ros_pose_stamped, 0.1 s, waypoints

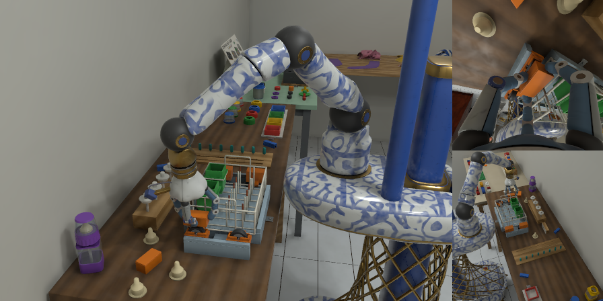R 418 338 96, -6 -17 -98, 5 -98 17, 42, tips 0 -7 145, 36 20 146, -34 19 146. Base. Camera 121 1182 686, 23 -88 -41, -97 -24 -1
pose: {position: {x: 0.4185, y: 0.3375, z: 0.0964}, orientation: {x: 0.995, y: 0.020, z: -0.034, w: 0.086}}
gripper: {position: 0.0422}
thumb: {thumb_x: 0.0000, thumb_y: -0.0066, thumb_z: 0.1454}
index: {index_x: 0.0360, index_y: 0.0203, index_z: 0.1460}
middle: {middle_x: -0.0343, middle_y: 0.0195, middle_z: 0.1459}
base: {forward: 0.0000, left: 0.0000, turn_left: 0.000}

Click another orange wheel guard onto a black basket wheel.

pose: {position: {x: 0.4183, y: 0.3372, z: 0.0883}, orientation: {x: 0.996, y: 0.021, z: -0.033, w: 0.084}}
gripper: {position: 0.0274}
thumb: {thumb_x: 0.0000, thumb_y: 0.0064, thumb_z: 0.1383}
index: {index_x: -0.0020, index_y: 0.0053, index_z: 0.1290}
middle: {middle_x: 0.0036, middle_y: 0.0045, middle_z: 0.1280}
base: {forward: 0.0000, left: 0.0005, turn_left: 0.000}
